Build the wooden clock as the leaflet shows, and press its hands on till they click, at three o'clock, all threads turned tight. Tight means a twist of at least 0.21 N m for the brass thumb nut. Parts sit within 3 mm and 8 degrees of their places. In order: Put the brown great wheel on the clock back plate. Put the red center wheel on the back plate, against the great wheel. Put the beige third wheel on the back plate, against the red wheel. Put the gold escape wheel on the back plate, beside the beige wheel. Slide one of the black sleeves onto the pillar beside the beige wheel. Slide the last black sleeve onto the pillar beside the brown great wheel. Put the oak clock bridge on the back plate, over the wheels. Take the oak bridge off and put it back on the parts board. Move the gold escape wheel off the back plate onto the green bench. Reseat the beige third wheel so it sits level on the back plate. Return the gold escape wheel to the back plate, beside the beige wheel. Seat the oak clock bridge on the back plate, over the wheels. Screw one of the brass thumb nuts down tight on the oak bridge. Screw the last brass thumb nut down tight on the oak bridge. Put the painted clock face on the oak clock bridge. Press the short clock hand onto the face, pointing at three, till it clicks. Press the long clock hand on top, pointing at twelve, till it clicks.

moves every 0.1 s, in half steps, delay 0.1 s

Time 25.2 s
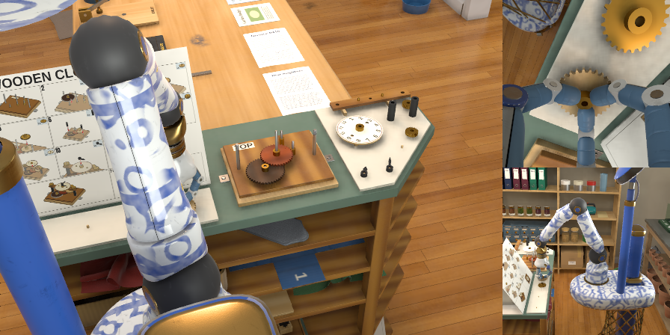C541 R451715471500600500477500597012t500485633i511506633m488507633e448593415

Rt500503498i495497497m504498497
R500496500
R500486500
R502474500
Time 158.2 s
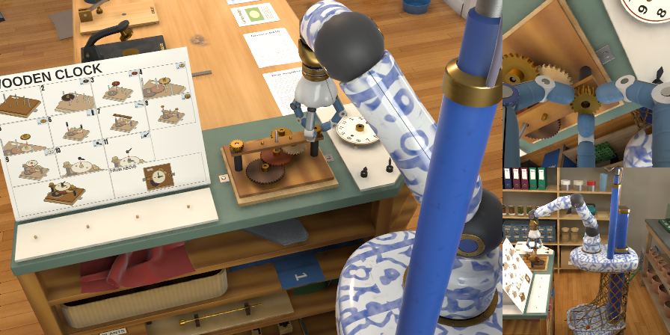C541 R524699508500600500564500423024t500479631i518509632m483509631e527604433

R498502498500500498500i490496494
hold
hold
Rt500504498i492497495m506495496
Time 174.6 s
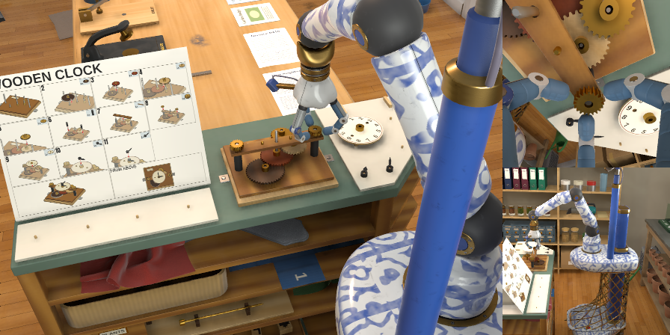C541 R523699508500600501553499585038t500473632i524514633m477513633e542597438

R500500500498384500500
R502498502498384500500
R500498500498386500500
R500500500498386500500
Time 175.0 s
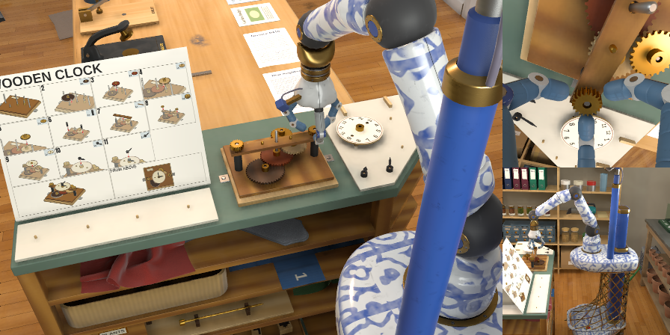C541 R523699508501600500468500595038t500473632i524514633m477513633e547596441

R500500500498384500500
R500500500498384500500
R500500500498384500500
R500500500498384500500
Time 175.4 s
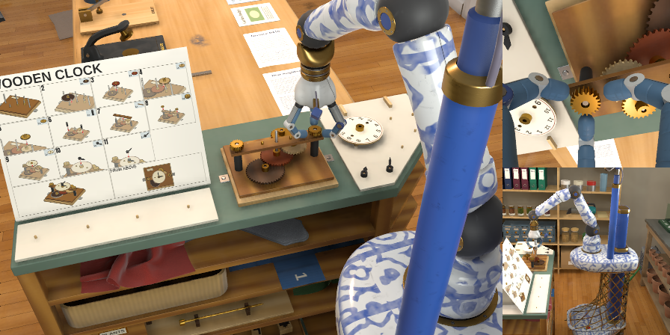C541 R523699508501600500411500546038t500473632i524514633m477513633e550596442

R500500500498384502500e511500505
R500498500498386500500
R500498500500386500500
R500500500500384500500
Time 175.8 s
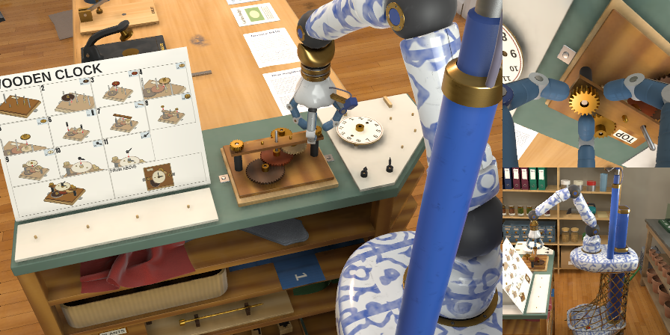C541 R523699508501600500413500451038t500473632i524514633m477513633e555595444

R502500500498384500500
R500500500498384500500
R500500500498384500500
R500500500498392500500
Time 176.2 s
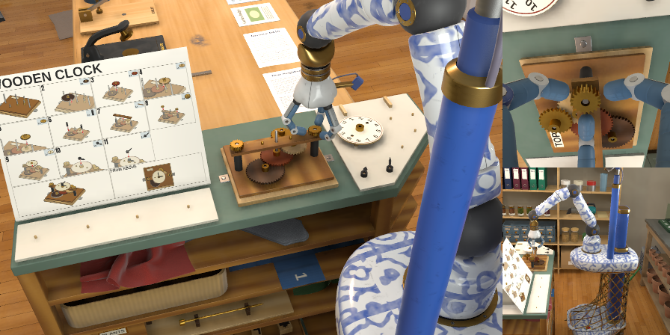C541 R523699508500600500483500401038t500473632i524514633m477513633e558596446

R500500500500434500500
hold
R500498500500498500500
hold
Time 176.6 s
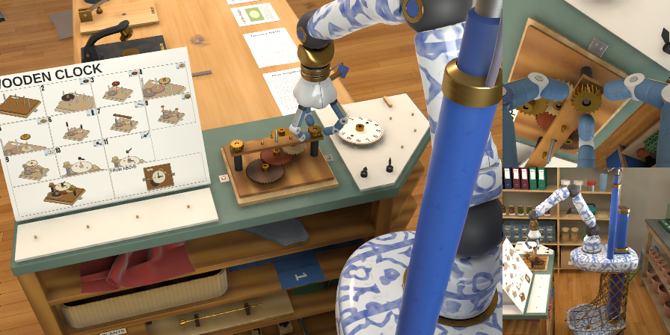C541 R523699508500600500523500403038t500473632i524514633m477513633e560596447

hold
R502500500t500504500i498499500m502498500
R502502502t500507500i496497500m504497500
Rt500506500m504497500
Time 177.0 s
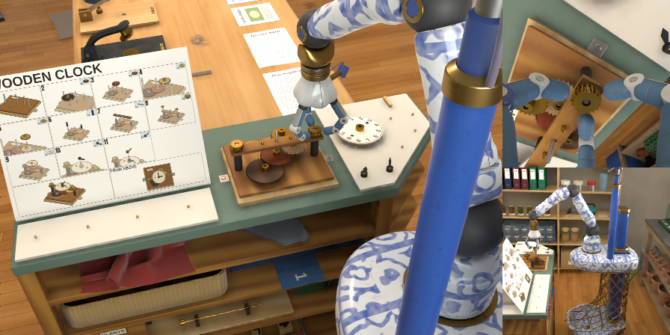C541 R523699508500600500523500403035t500475633i523513633m478513633e560596447

R500500500t500504500i496497500m505498500
Rt500502500i496498500m505498500
R500500500500506500500t500498500i495498500m501500500
R500500500500544500500t500500499i497499498m503498498
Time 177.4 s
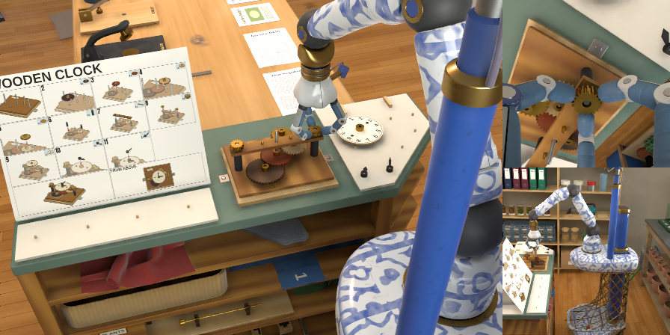C541 R523699508500600500521500402026t500479633i519510633m482510633e559596447

R500500500502584500500t500505496i491495494m509495494
R500500500502602500500t500510494i486493490m514491490
R500500500502606500500t500511494i484492489m516490489e481498490
R500498500502606500500m515491489
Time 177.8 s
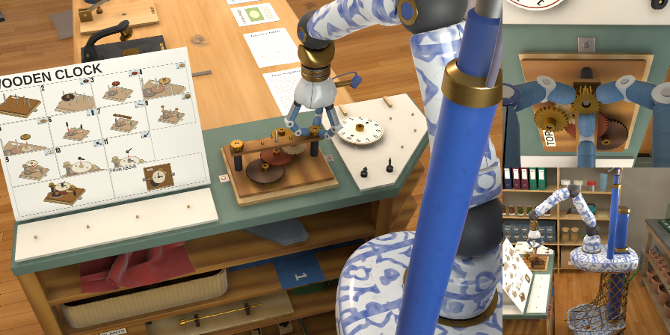C541 R523699508500600500461500408024t500480631i518509632m483510632e558596446

R500498500500606500500
R500498500500604500500
R500498500502604500500
R500498500502606500500
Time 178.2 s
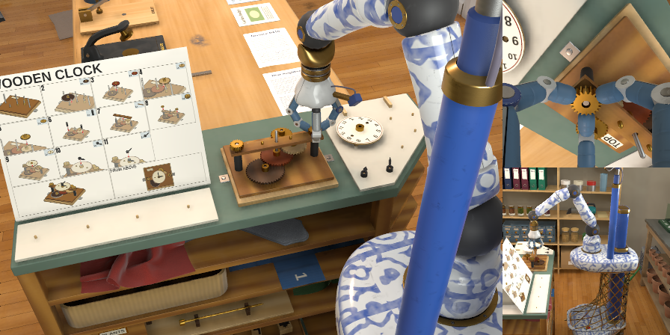C541 R523699508500600500404500473023t500480632i517509632m483510632e553596444

R500498500500606500500
R500498500500606500500e479502490
R500498500502606500500
R500498500502604500500
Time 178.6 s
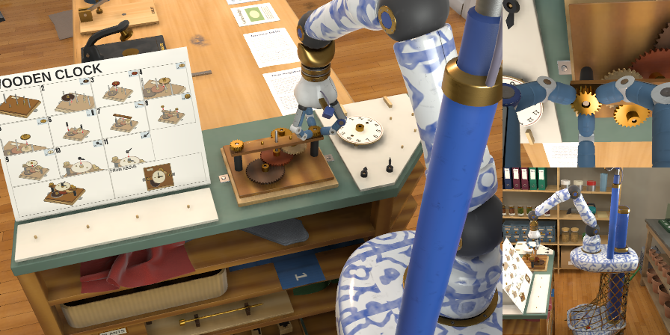C541 R523699508500600500414500551023t500480632i517509632m483510632e549596442

R500498500502602500500
R500498500502592500500t500508495i487494492m513492491
R500498498502580500500t500506496i489496494m511493493
R500498498500574500500t500508495i487496492m512492491
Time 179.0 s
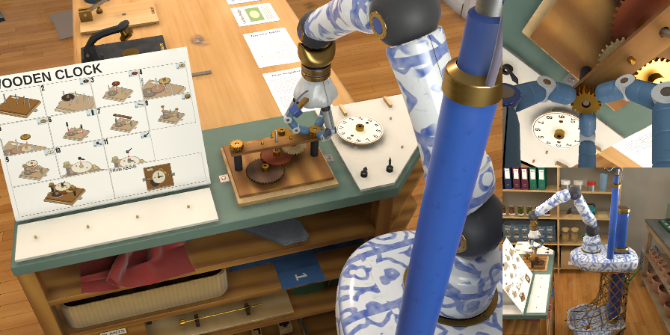C541 R523699508500600500466500594024t500480632i519507632m484512632e547596441

R500500500500572500500t500509495i485496491m513489490
R500500500500572500500t500510494i482497489m513486488
R500500498500574500500i482499490m511484488
R500500498502574500500i482500490m511482488e481506490
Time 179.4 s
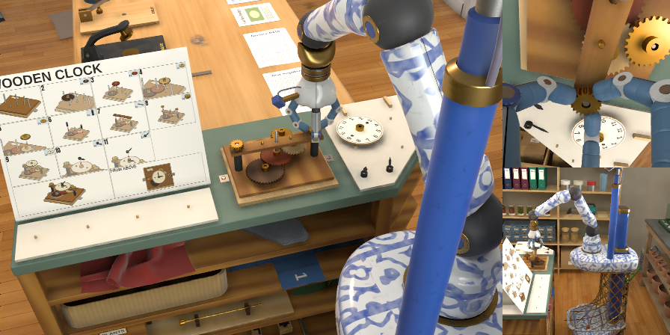C541 R523699508500600500520500598024t500480631i519505632m487516632e544597440

R500498498502570500500i482501490m510481488
R500498498500552500500
R502500498500534500500i482502491m509479488
R502500498500528500500i481504491m508477488
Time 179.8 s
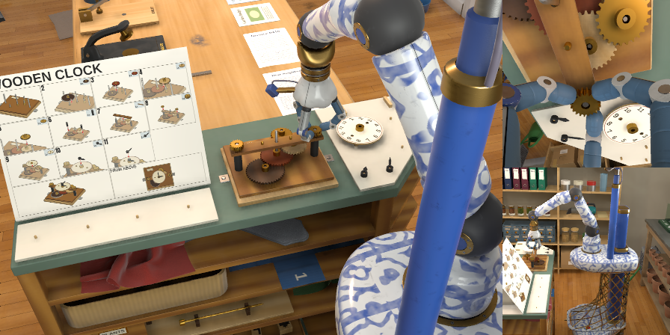C541 R523699509500600501556500583024t500480631i518504631m488518632e541598438

R500498498500494500500
Ri482506491m507475487
hold
hold
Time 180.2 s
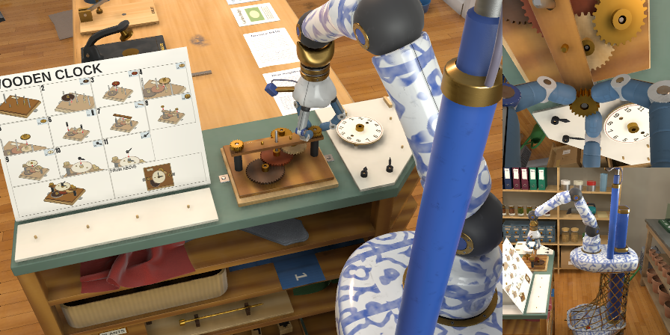C541 R523699509500600501554499584023t500480632i514509631m486517633e541598438

Ri487500493m508475486
Rt500508495i492498496m509484490
Rt500502499i498499499m502495498
R503498494t500499500i501500500m500501500
R503496494t500498500i501500500m498501500
R500494496t500498500i501501500
